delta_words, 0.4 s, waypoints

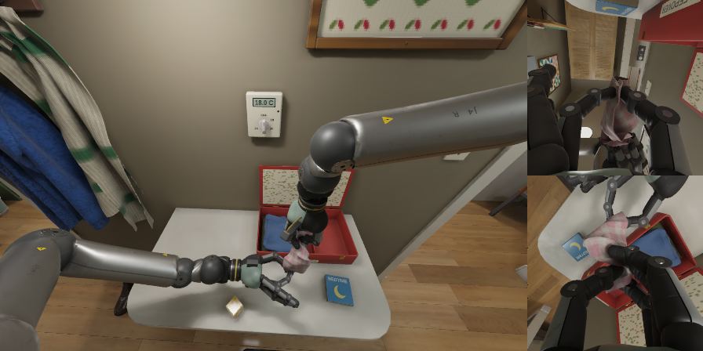R 106 443 259, 0 100 0, -77 0 63, 0, tips 0 1 140, 23 1 144, 0 17 150, -23 0 144. L 78 570 227, 99 12 2, -3 2 100, 1, tips 0 13 144, 23 -78 145, 0 -5 143, -23 -89 140. Base. Camera 714, 0 64 77, 100 0 0

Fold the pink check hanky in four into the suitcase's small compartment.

R right 8 up 1 ccw 3t500503498i500499499m500483494r500499499 L left 18 up 14 away 3 tipnear 2 cw 2 tipleft 9 close 1t500489496i500500500m500511495r500500500 B500500500
